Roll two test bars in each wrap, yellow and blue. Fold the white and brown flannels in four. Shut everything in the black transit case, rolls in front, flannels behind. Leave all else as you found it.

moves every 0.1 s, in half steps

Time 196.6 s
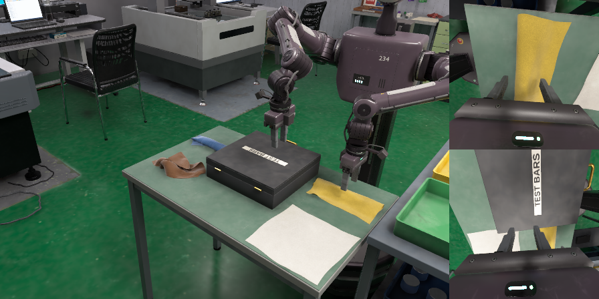C528 R550645533506600506566491574040e556558603 L614682527500600500433500426068e680582513

L503514501
L503522501
L501526502
L503528501500500500495
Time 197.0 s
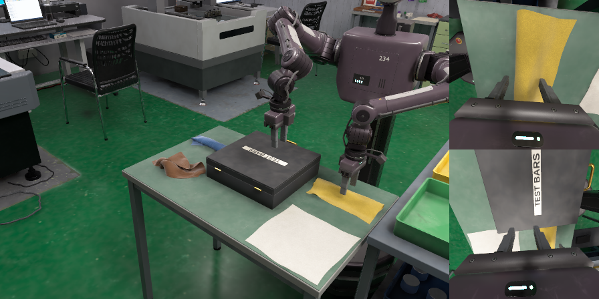C528 R550645533506600506566491574040e556558603 L614687527500600500433500426060e679585513

L503524501
L503520501e489508504
L501516502
L501512502
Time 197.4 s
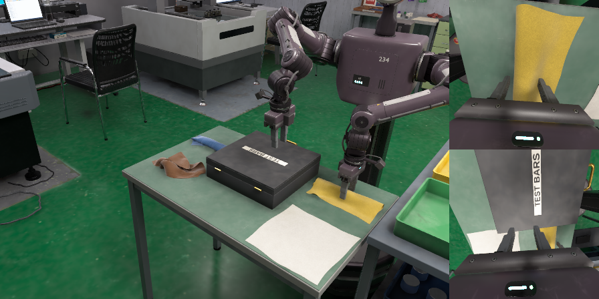C528 R550645533506600506566491574040e556558603 L614692527500600500433500425060e678587513

L501510502
L503510501
L503506501
L503504501
hold
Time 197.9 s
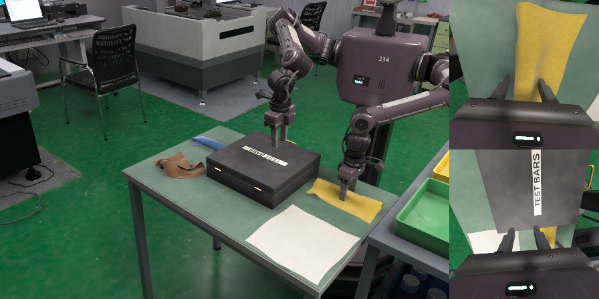C528 R550645533506600506566491574040e556558603 L614693527500600500433500426060e677588513

hold
L503502501502500499497
L503502501502500499497
hold
L503502501500500500494
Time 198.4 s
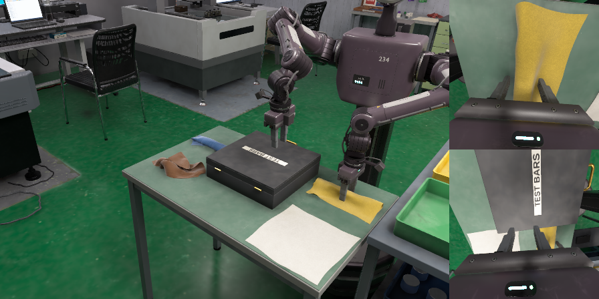C528 R550645533506600506566491574040e556558603 L614693527500600500433500426060e678588513

hold
hold
L503502503501500497493
hold
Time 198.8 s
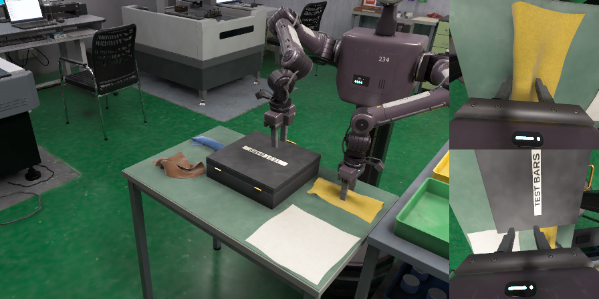C528 R550645533506600506566491574040e556558603 L614693527500600500433500426047e677588513

L503502503500500500497
hold
hold
L503504503501500497492
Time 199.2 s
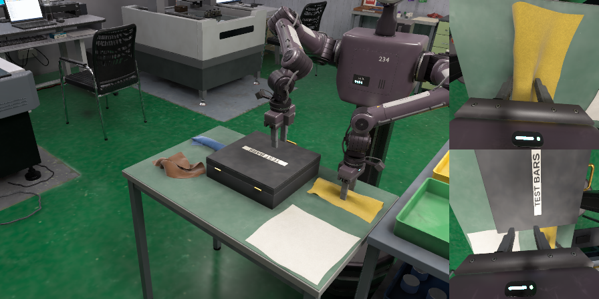C528 R550645533506600506566491574040e556558603 L614693527499600499433499426046e678588513

hold
L503504501502500499495
hold
L503504501500500500492
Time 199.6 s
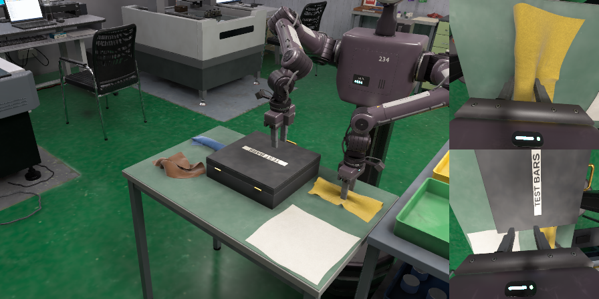C528 R550645533506600506566491574040e556558603 L614693527500600500433500426039e678588513

hold
hold
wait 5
L503500501501500497500
L503494503
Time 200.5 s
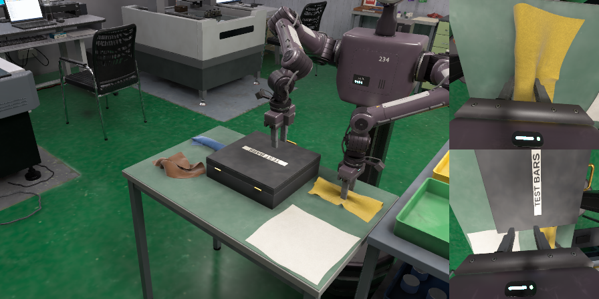C528 R550645533506600506566491574040e556558603 L614693527501600500433501426039e677588513

L503490503503500497500
L503484503505498496500
L503480503505498496500
L501478504505500496500
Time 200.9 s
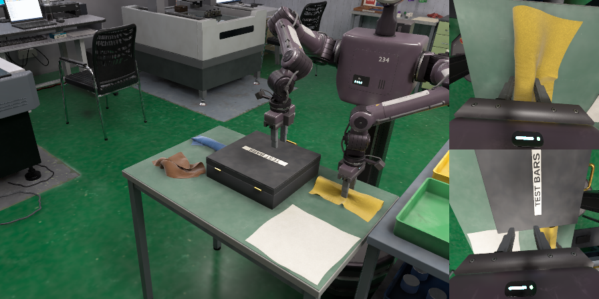C528 R550645533506600506566491574040e556558603 L615691528503600504434505425039e677587514

L503478503506500494500
L504476505508500493500
L504476505508500491500
L507478508511500490500
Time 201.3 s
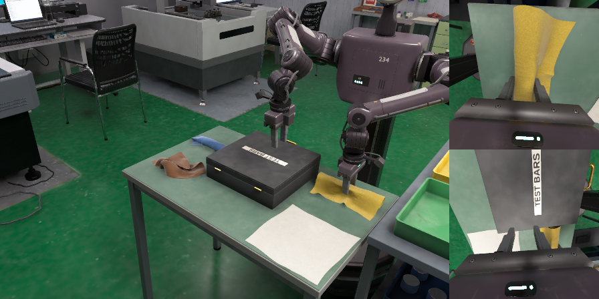C528 R550645533506600506566491574040e556558603 L615687528510599511434514426039e675586514

L510478511515500487500
L513478515518500484500e470488512
L514480517519500481500e458476520
L514480517520500483500e459476522
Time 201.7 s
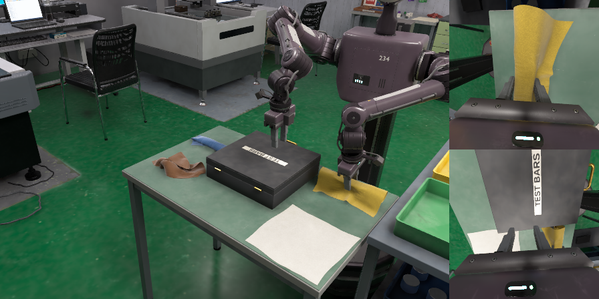C528 R550645533506600506566491574040e556558603 L618683531522594524437533429039e670583517

L514480517518500484500e464482520
L513480513515500487500e466490519
L512486511511500490500e473496515
L508488506508500493500e477496514
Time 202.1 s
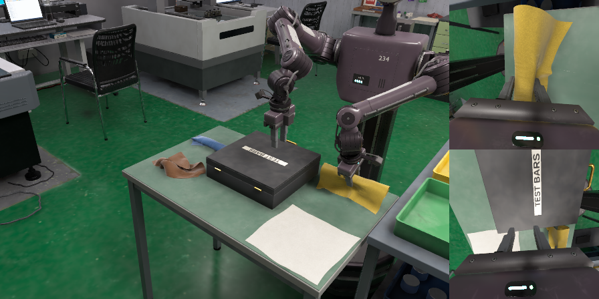C528 R550645533506600506566491574040e556558603 L620681534530589534441546434039e664580520

L505492503e484498509
Le491500505
hold
hold
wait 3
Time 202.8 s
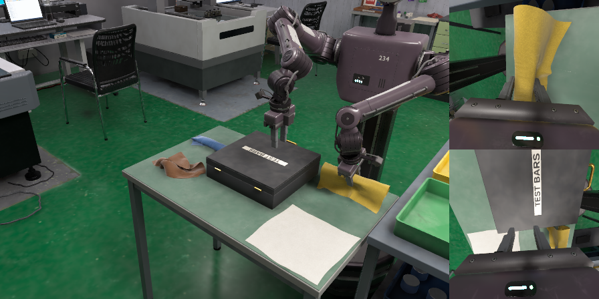C528 R550645533506600506566491574040e556558603 L620680534531588535441547434039e663579521

L505496503
hold
hold
hold
hold
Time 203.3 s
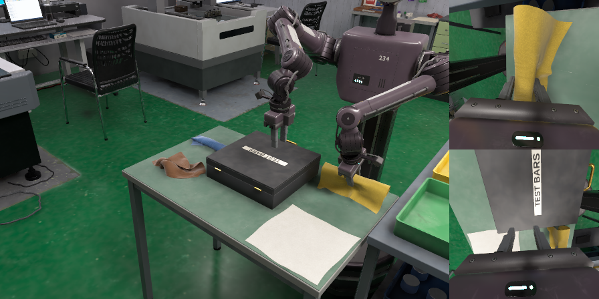C528 R550645533506600506566491574040e556558603 L620681534531588535441547434039e664579520

L503492503503500497500
L506490504506500494500
L509488510510500491500
L510484511511500488500e467496521
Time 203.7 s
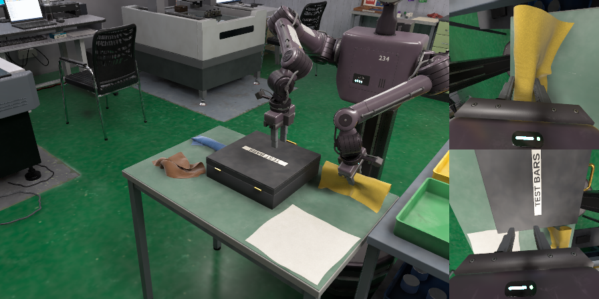C528 R550645533506600506566491574040e556558603 L622679535536585540444553437039e661580522

L511480513513500487500e459488530
L513480513515500487500e458490532
L514480512515500487500e457494535
L512480511513500487500e459496534
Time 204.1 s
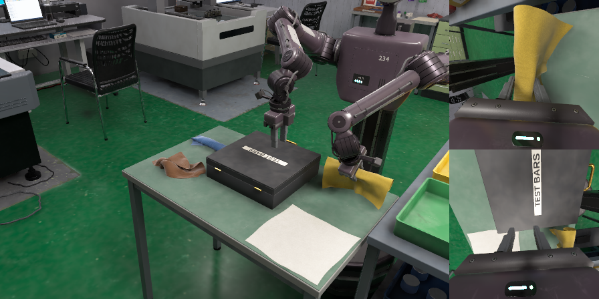C528 R550645533506600506566491574040e556558603 L624676537543576548449565443039e654577527

L509484510510500491500e466496530
L507490508506500494500e476496523
hold
L505494503502500499500
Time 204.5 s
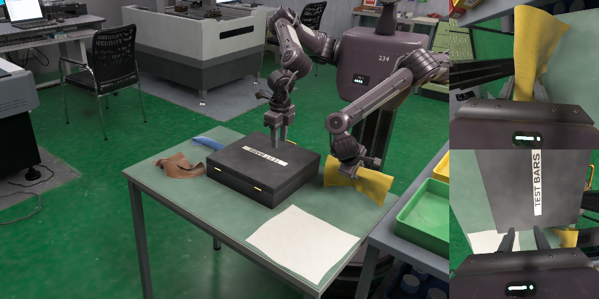C528 R550645533506600506566491574040e556558603 L624675538546572551452569446039e650576531

hold
hold
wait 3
L506496504
hold
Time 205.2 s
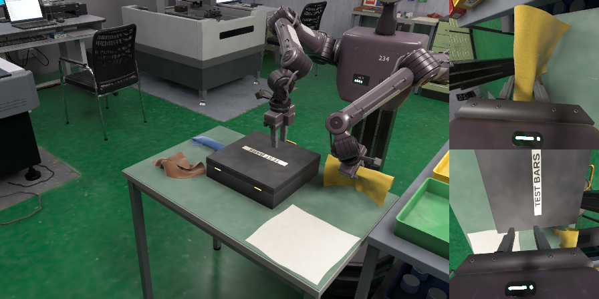C528 R550645533506600506566491574040e556558603 L624674538546572552452569446039e651576530

hold
hold
hold
hold
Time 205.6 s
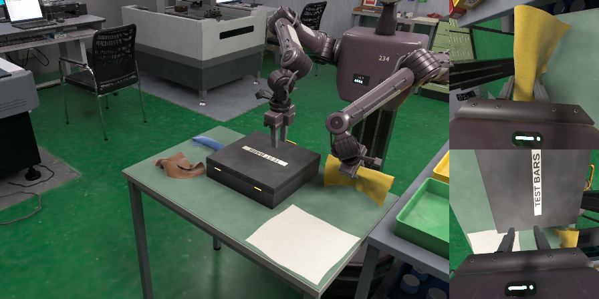C528 R550645533506600506566491574040e556558603 L625674539546572552452569446039e651576530

hold
L510494511
L519492521
L526492527
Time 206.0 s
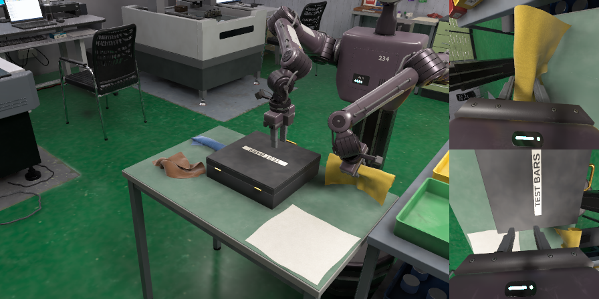C528 R550645533506600506566491574040e556558603 L627674541546572551452569446039e653575528

L529492533500500500500
L531492536498500501500
L531492536498500501500
L531494536498500501500
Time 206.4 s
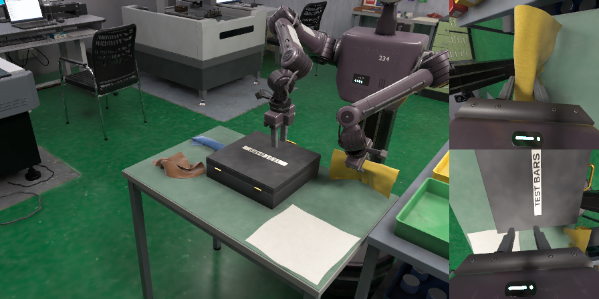C528 R550645533506600506566491574040e556558603 L633673549545574550451568445039e662575522

L531496536499500503500
L531496538
L532500540500500500500
L532504540498500501500
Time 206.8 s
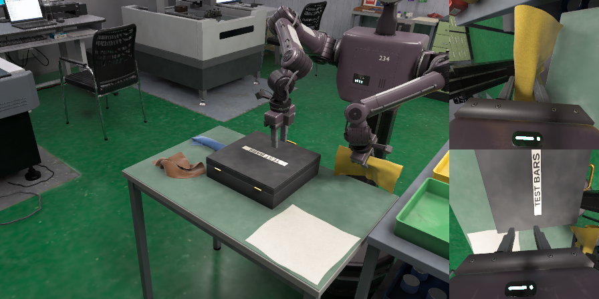C528 R550645533506600506566491574040e556558603 L640674557544575549450566444039e670576518

L532506540
L527508533499500503500e517506493
L523510526
L516516518499500503500
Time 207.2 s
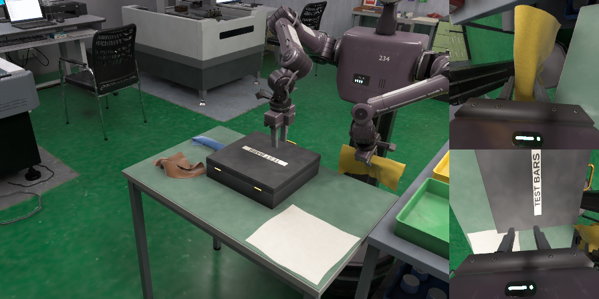C528 R550645533506600506566491574040e556558603 L645677563543576548449564443039e675578515

L511522513
L507526508496500501500
L506530506
L506524504499500503500
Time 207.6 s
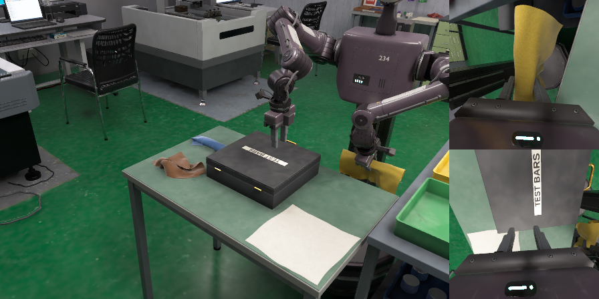C528 R550645533506600506566491574040e556558603 L647684565542578546448563442039e675582515

L503516503
hold
L501498502
hold
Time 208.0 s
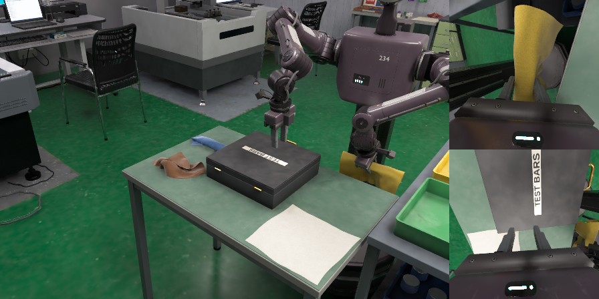C528 R550645533506600506566491574040e556558603 L647686565541578546447562442039e675584515

hold
hold
hold
L498494501
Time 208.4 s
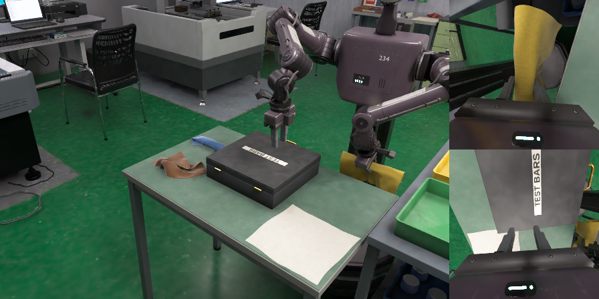C528 R550645533506600506566491574040e556558603 L647686565541578546447562442039e675584515

hold
hold
hold
hold
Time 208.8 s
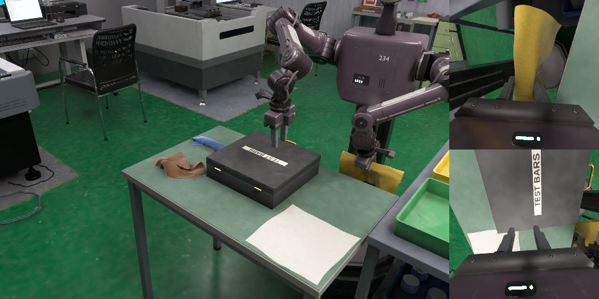C528 R550645533506600506566491574040e556558603 L646685565541578546447562442039e675584515

hold
hold
L497500497498500501500
L493502492496500501500
